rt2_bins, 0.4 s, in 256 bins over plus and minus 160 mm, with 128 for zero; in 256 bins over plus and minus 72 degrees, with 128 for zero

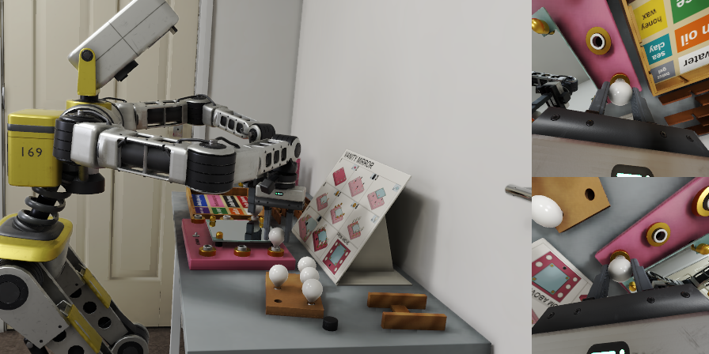R 489 -164 74, 0 0 -100, -93 37 0, 37. L 484 100 75, 0 0 -100, 61 79 0, 37. Base. Camera 205 -1303 430, 21 96 -18, 98 -19 8

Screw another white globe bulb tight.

0 128 128 128 128 128 167 144 127 128 128 128 128 161 144 128 128 128
